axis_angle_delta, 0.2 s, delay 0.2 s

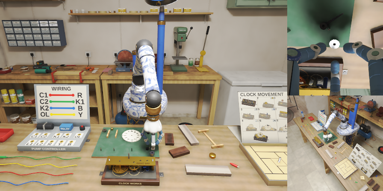R 554 90 74, 0 0 -100, 46 89 0, 36, tips 0 -27 146, 22 13 146, -23 13 146. Base. Camera 1315 72 651, -93 -3 -38, -3 100 0

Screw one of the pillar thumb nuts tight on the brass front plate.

position: -0.1 0.0 -0.8; rotation: -0.08 -0.18 0.98 1.3; gripper: 3.8; thumb: 0.0 0.0 0.0; index: 0.1 0.1 0.0; middle: -0.1 0.0 0.0
base: 0.0 0.0 0.0
